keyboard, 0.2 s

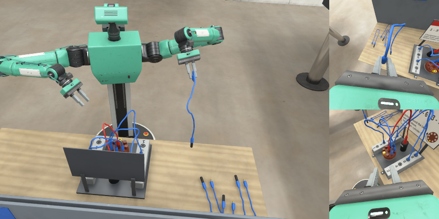R -392 906 1072, 67 67 -32, -43 0 -90, 34. L 172 729 1089, 27 70 -66, -96 23 -14, 15. Base. Camera 1219, 3 66 75, 100 -4 0

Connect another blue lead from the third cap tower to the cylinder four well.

L> a19 r42 w23 i3 e16 l1 x15
